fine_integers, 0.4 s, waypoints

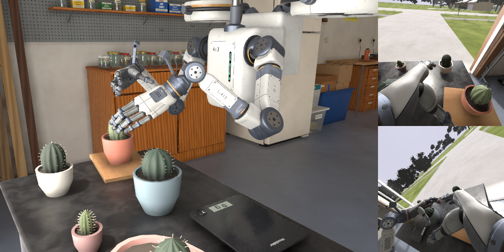R 424 -63 269, -3 97 -23, 100 2 -1, 96, tips 15 -12 123, 21 106 124, 4 106 125, -13 107 122, -28 104 102. L 510 92 184, 12 -61 -78, -98 -21 1, 96, tips 15 37 106, 21 -130 107, 4 -130 108, -13 -130 105, -30 -124 84. Camera 930 913 420, -58 -77 -26, -80 60 1
42372,-6282,26946,-13598,-13786,-10672,9600,1492,-1201,12307,2112,10563,12425,394,10631,12533,-1256,10666,12163,-2815,10435,10224,51038,9174,18350,20411,-16493,7071,9600,1497,3675,10558,2065,-13012,10685,391,-13032,10837,-1277,-13036,10485,-3037,-12416,8449

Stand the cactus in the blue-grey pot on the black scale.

42366,-6271,26952,-13600,-13789,-10669,9600,1492,-1200,12307,2112,10562,12425,393,10631,12533,-1256,10666,12164,-2816,10434,10224,51380,23466,20529,22874,-13803,7991,9600,1489,3694,10587,2067,-12920,10692,395,-13060,10841,-1278,-12950,10558,-3065,-12532,8275
